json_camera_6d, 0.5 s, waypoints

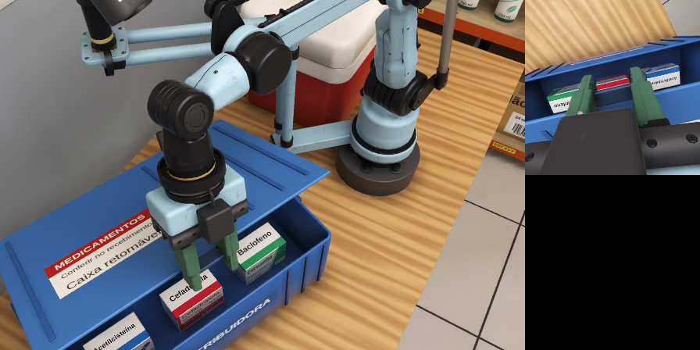R -62 108 640, 7 80 60, -81 40 -43, 40. Camera 838, 0 -60 -80
{"arm": {"position": [-0.062, 0.108, 0.640], "rotation": [0.586, 0.453, -0.672, -0.807, 0.401, -0.434], "gripper": 0.040}}

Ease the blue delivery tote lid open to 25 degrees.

{"arm": {"position": [-0.061, 0.108, 0.639], "rotation": [0.595, 0.453, -0.664, -0.800, 0.410, -0.437], "gripper": 0.062}}
